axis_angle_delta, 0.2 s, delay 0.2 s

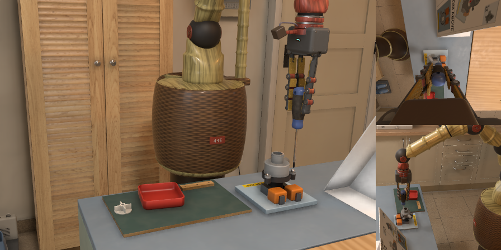R 692 2 248, -1 -2 -100, 100 9 -1, 30. Base. Camera 1520 -568 445, -91 32 -26, 32 95 2

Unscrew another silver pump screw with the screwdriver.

position: 0.2 -0.2 0.1; rotation: 0.00 0.00 -1.00 54.6; gripper: 2.1
base: 0.0 0.0 0.0
